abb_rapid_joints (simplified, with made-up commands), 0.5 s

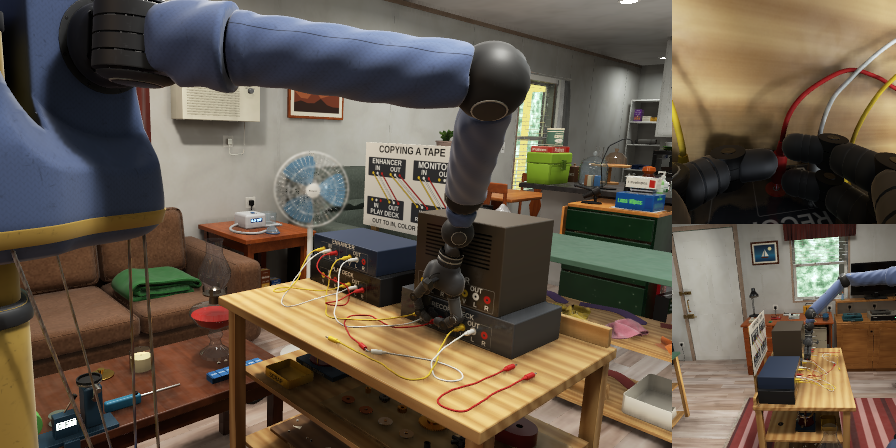R joints 85 58 -117 91 -44 5 42, 768 -439 837, 14 27 -95, 14 95 29, 3, tips 0 -17 160, 15 8 160, -15 9 161. Torso joints 840. Base. Camera -413 -1041 1319, 77 61 -18, 62 -78 3
MoveAbsJ [85.1,58.5,-117.0,91.2,-43.6,5.1,42.0], v10, fine, tool0;
g_MoveTo 2.6;
Set_thumb [0.0,-16.7,159.7];
Set_index [15.2,7.9,160.0];
Set_middle [-15.2,9.0,161.1];
Set_torso [840.4];
Set_base [0.0,0.0,0.0];

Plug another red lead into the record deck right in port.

MoveAbsJ [85.0,58.5,-116.9,91.2,-43.3,5.0,41.9], v10, fine, tool0;
g_MoveTo 0.0;
Set_thumb [0.0,-14.7,157.7];
Set_index [15.2,5.4,159.0];
Set_middle [-15.2,6.5,159.7];
